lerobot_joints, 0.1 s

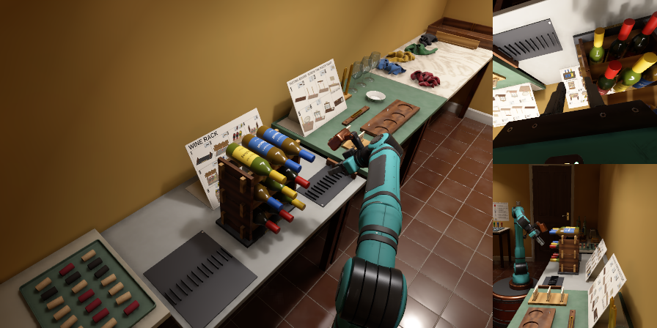R joints 63 -9 107 41 69 -79, 440 -433 264, 66 7 -75, -9 100 1, 36. Base. Camera -64 462 1085, 57 -52 -64, -66 -75 1
{"j1.pos": 62.6, "j2.pos": -8.9, "j3.pos": 107.3, "j4.pos": 41.2, "j5.pos": 69.3, "j6.pos": -78.7, "grip.pos": 33, "forward.pos": 0.0, "left.pos": 0.0, "turn_left.pos": 0.0}

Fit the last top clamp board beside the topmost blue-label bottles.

{"j1.pos": 65.6, "j2.pos": -1.4, "j3.pos": 105.3, "j4.pos": 42.8, "j5.pos": 66.9, "j6.pos": -84.8, "grip.pos": 33, "forward.pos": 0.0, "left.pos": 0.0, "turn_left.pos": 0.0}
